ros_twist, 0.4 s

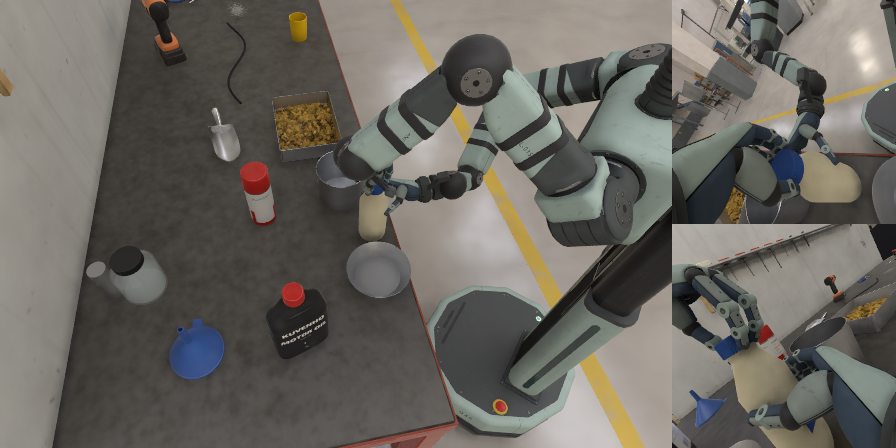R 454 191 100, 18 98 -8, 98 -18 2, 59, tips 19 1 105, 22 73 105, 4 73 105, -10 71 102. L 447 201 175, 1 0 -100, -3 100 0, 32, tips 2 -17 103, 20 -59 105, 5 -64 105, -11 -59 103. Camera 161 775 910, 34 -48 -81, -83 -56 -1

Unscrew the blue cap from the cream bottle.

right_twist: {linear: {x: -0.001, y: 0.000, z: -0.001}, angular: {x: 0.00, y: 0.00, z: 0.00}}
right_gripper: {position: 0.043}
right_thumb: {thumb_x: 0.003, thumb_y: 0.001, thumb_z: -0.003}
right_index: {index_x: 0.000, index_y: 0.000, index_z: 0.000}
right_middle: {middle_x: 0.000, middle_y: 0.000, middle_z: 0.000}
right_ring: {ring_x: 0.000, ring_y: 0.000, ring_z: 0.000}
left_twist: {linear: {x: 0.000, y: -0.003, z: 0.000}, angular: {x: -0.01, y: 0.00, z: 0.60}}
left_gripper: {position: 0.016}
left_thumb: {thumb_x: 0.007, thumb_y: -0.003, thumb_z: -0.007}
left_index: {index_x: 0.000, index_y: 0.000, index_z: 0.000}
left_middle: {middle_x: -0.001, middle_y: 0.002, middle_z: -0.001}
left_ring: {ring_x: 0.000, ring_y: 0.003, ring_z: -0.001}
